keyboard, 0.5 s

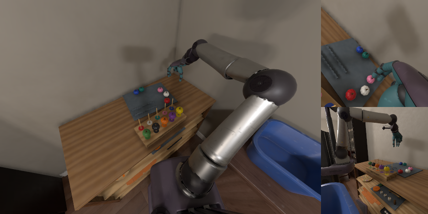R 96 426 614, 0 100 0, -77 0 64, 73, tips 15 3 124, 24 90 126, 6 90 125, -10 40 66, -21 39 59. Base. Head -8 50. Camera 759, 0 77 64, 100 0 0

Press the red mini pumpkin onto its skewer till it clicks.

> a16 f106 w33 e2 x1
